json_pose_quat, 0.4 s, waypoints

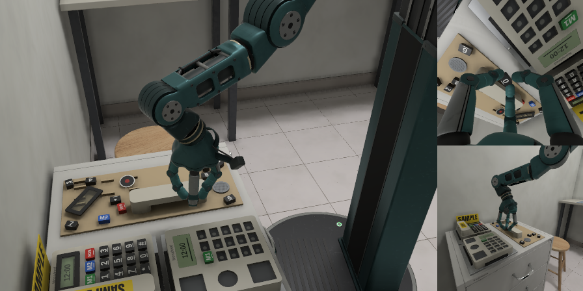R 431 232 78, 8 5 -100, 87 48 9, 19, tips 0 -22 153, 11 6 149, -17 10 153. Base. Camera 411 914 696, -4 -81 -58, -100 5 0
{"arm": {"position": [0.431, 0.232, 0.078], "rotation": [0.021, 0.508, 0.860, 0.040], "gripper": 0.019, "thumb": [0.000, -0.022, 0.153], "index": [0.011, 0.006, 0.149], "middle": [-0.017, 0.010, 0.153]}, "base": [0.000, 0.000, 0.000]}

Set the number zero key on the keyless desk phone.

{"arm": {"position": [0.389, 0.263, 0.080], "rotation": [0.005, 0.720, 0.693, 0.023], "gripper": 0.005, "thumb": [0.000, -0.016, 0.150], "index": [0.011, 0.007, 0.150], "middle": [-0.011, 0.006, 0.149]}}
